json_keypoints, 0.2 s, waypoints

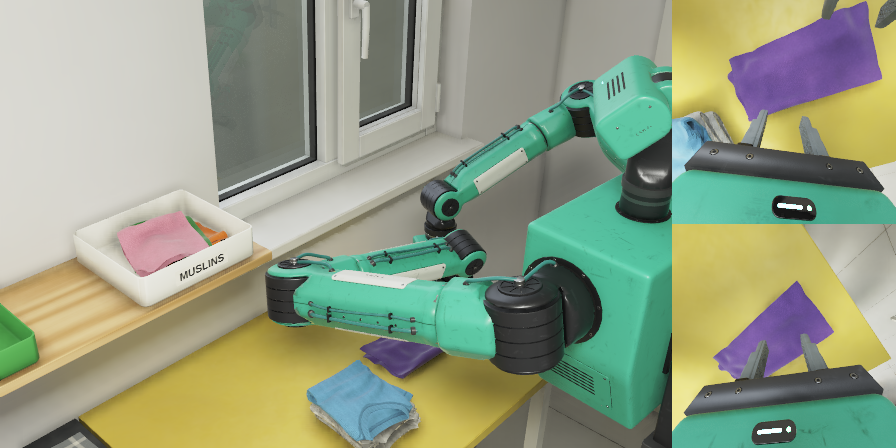R 543 -121 879, -6 2 -100, -51 -86 1, 48. L 447 -6 874, 25 1 -97, -48 -87 -14, 48. Base. Camera -458 1077 1907, 65 -58 -49, -67 -75 0
{"right": {"points": [549.5, -123.1, 999.3, 560.1, -91.6, 879.0, 525.4, -150.4, 879.9]}, "left": {"points": [417.1, -7.4, 990.1, 430.4, -34.9, 869.3, 463.1, 23.7, 878.5]}, "base": [0.0, 0.0, 0.000]}

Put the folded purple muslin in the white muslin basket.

{"right": {"points": [558.8, -110.4, 993.0, 561.8, -76.7, 872.9, 534.6, -139.3, 874.1]}, "left": {"points": [422.2, -17.3, 984.7, 437.3, -46.7, 864.5, 463.2, 15.5, 871.7]}, "base": [0.1, 0.0, 0.000]}
